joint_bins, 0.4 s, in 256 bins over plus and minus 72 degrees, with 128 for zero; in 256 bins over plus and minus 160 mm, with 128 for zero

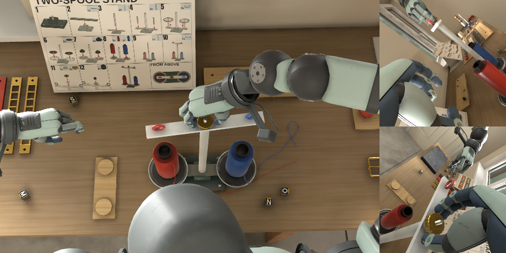R joints 133 33 67 121 32 -25 -71, 372 -1 1163, 0 0 -100, 5 100 0, 33, tips 13 17 104, 20 62 105, 6 63 106, -8 33 54. L joints 133 91 45 111 45 -47 -129, 382 280 1072, 9 -41 -91, -19 89 -42, 23, tips 14 -14 91, 14 -64 91, 5 -36 62, -8 -34 55. Torso joints 823. Base. Camera 77 30 1935, 35 0 -94, -3 -100 -1

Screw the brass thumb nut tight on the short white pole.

127 101 114 93 120 66 52 105 128 128 128 128 128 128 128 127 128 128 128 128 128 128 128 128 129 128 128 75 128 128 128 128 128 128 128 128 128 128 128 128 128 128 128 128
